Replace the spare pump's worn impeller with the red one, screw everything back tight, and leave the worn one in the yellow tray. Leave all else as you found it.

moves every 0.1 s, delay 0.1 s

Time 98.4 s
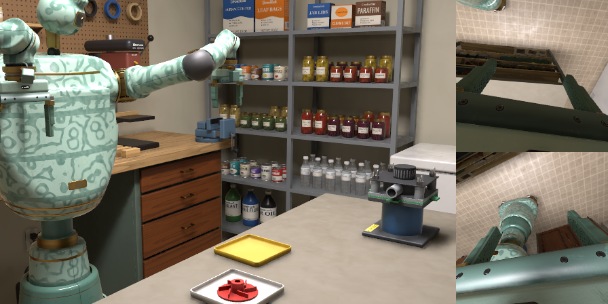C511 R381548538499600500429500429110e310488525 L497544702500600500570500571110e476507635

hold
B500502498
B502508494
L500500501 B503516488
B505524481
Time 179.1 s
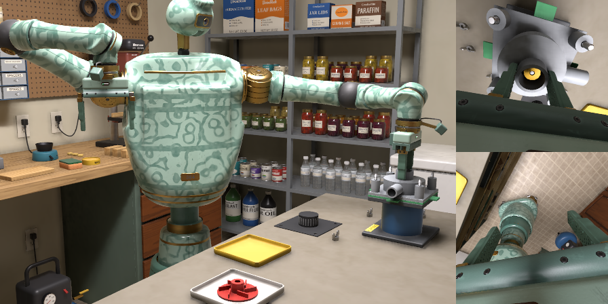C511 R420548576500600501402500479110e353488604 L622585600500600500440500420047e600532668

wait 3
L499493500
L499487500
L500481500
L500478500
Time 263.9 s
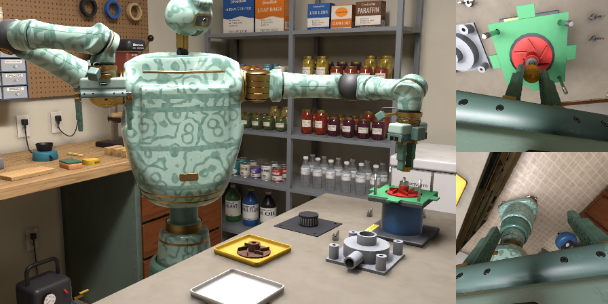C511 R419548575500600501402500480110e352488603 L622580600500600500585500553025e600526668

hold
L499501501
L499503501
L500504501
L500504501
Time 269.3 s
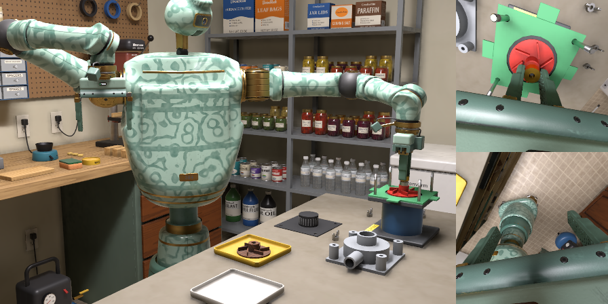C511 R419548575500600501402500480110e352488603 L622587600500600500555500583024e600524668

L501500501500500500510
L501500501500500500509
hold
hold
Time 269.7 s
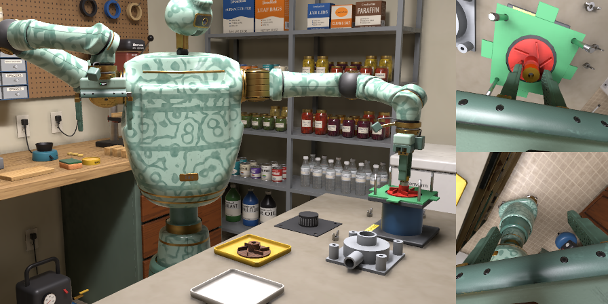C511 R419548575499600501402500480110e352488603 L622587600500600500556500583033e600524668

L499500500500496500515
L499500500500475500500
L500499500500453500500
L500499500500443500500
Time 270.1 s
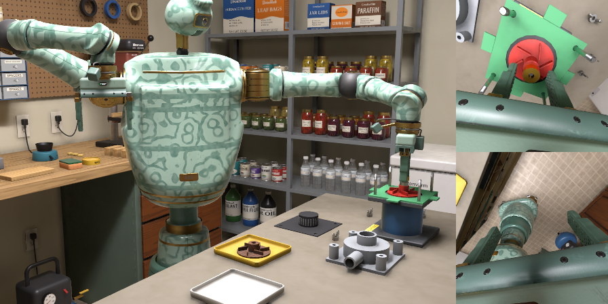C511 R419548575500600501402500480110e352488603 L622587600500600500522500597048e600524668

L500500500501441500500
L500500500501442500500
L500500500500441499500
L499499501500441499500e501498501
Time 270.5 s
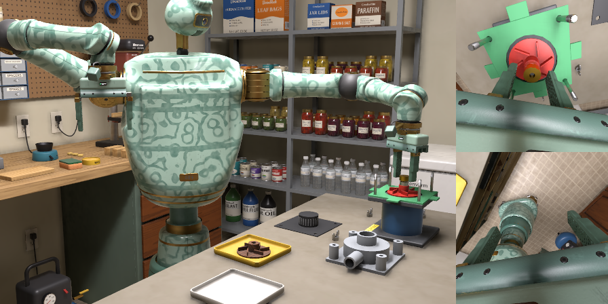C511 R419548575500600501402500480110e352488603 L622587600500600500439500579048e600525668

L499499501500441500500
L500499500500441500500
L500500500501441500500
L500500500501442500500
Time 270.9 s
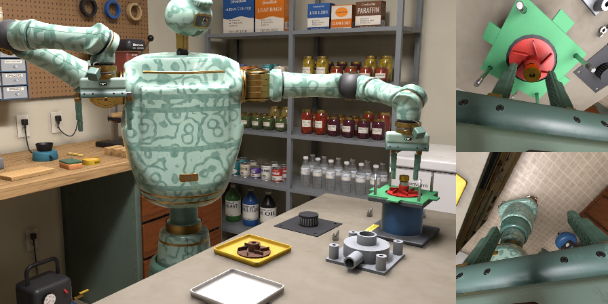C511 R419548575500600501402500480110e352488603 L622587600500600500400500502048e600525668

L500500501501441499500
L500499501500441499500
L500499500500441499500
L500500500501441500500
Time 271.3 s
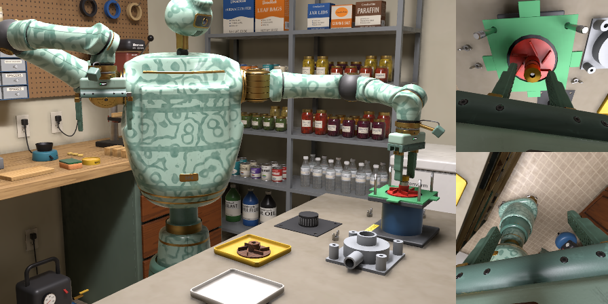C511 R419548575500600501402500480110e352488603 L622587600500600500434500424048e600526668

L499500500501441500500
L499500501500441500500
L500499501500441499500e500499502
L500499501501442500500
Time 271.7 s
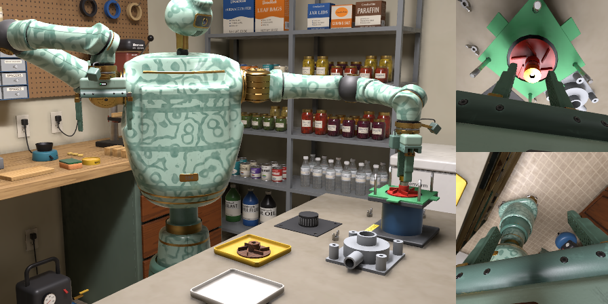C511 R419548575500600501402500480110e352488603 L622587600500600500517500402048e600526669

L499499500501441500500
L500500500501441500500
L500500500501441500500
L500500500500442500500
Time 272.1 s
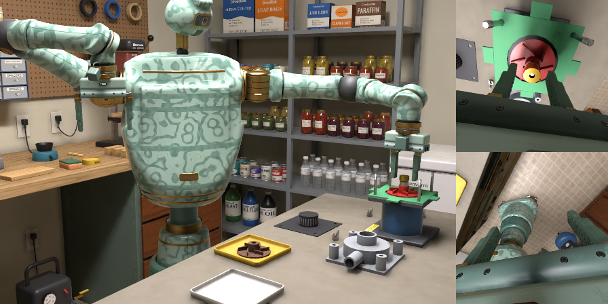C511 R419548575499600501402500480110e352488603 L622587600500600500587500452048e599527668

L500500500500442499500
L500499501501441499500e500499501
L499500501501444500467
L499499500500465500500
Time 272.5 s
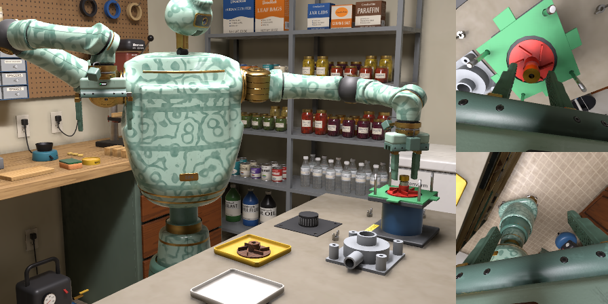C511 R419548575500600501402500480110e352488603 L622587600500600500594500535033e600527668

hold
hold
L500499500500504500500
L500499500500525500500
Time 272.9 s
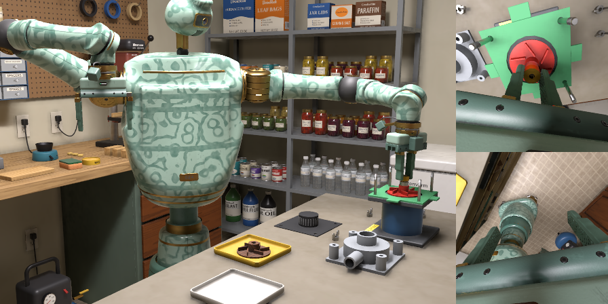C511 R419548575500600501402500480110e352488603 L622587600500600500590500543025e599527668

L500499500499547500500
L500499500499556501500
L500499500499559501500
L500499500499559501500
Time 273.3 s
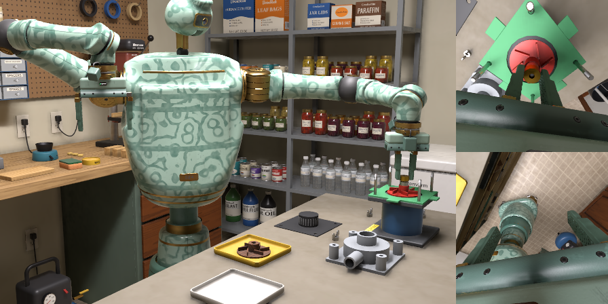C511 R419548575500600501402500480110e352488603 L622587600500600500594500466025e599527668

L500499500499558501500
L499499500499559501500
L499499500500559501500e500495499
L499499501500559500500
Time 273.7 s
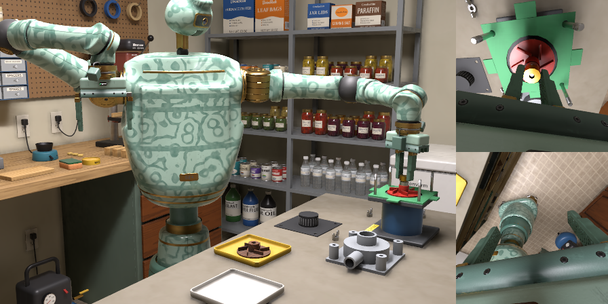C511 R419548575499600501402500480110e352488603 L622587600500600500534500406025e600526668

L499499501500559500500
L499499501500560501500
L499499501499559501500
L499499501499558501500
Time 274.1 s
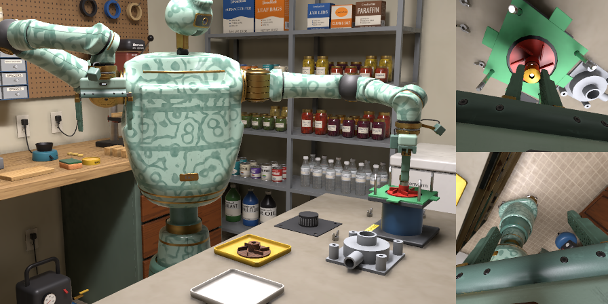C511 R419548575499600501402500480110e352488603 L622587600500600500448500415025e600526668

L499499501499558501500
L499499501499558501500
L499499501499559501500
L500499502499559501500
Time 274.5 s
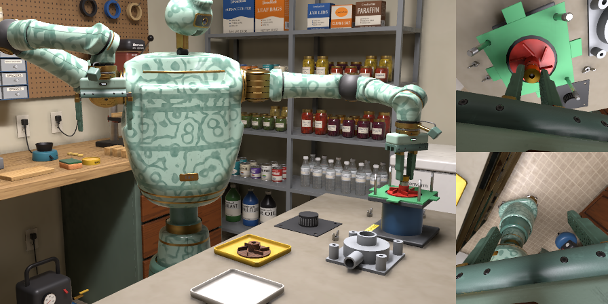C511 R419548575499600501402500480110e352488603 L622587600500600500401500486025e600526668

L500499502499558501500
L500499502499558501500
L500499502500559501500
L500499502500559501500e500496500
